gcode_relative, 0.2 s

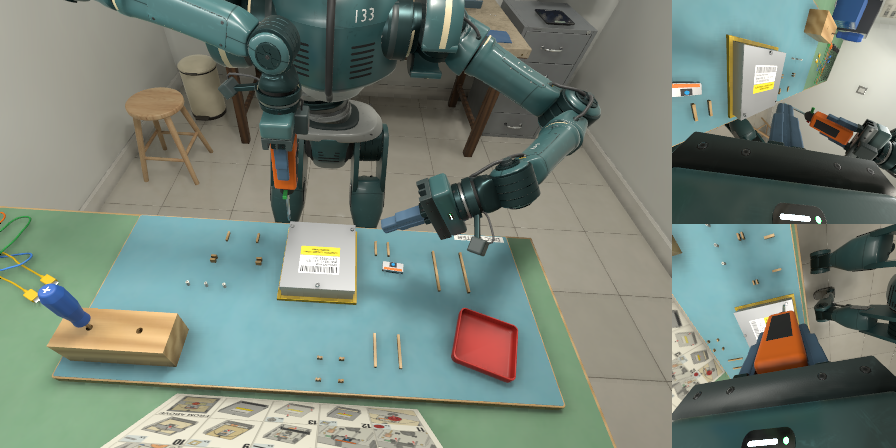R 344 -69 248, 1 0 -100, -100 0 -1, 42. L 432 125 196, 0 -84 -54, -1 -54 84, 0. Base. Camera 827 26 662, -64 1 -77, -4 100 4

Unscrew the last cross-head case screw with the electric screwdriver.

T1 G91 G1 X28.4 Y-19.1 Z9.9 A0.0 B0.0 C0.0 S32.1
T2 G91 G1 X-4.8 Y1.0 Z-14.0 A11.3 B0.0 C-0.1 S0.4
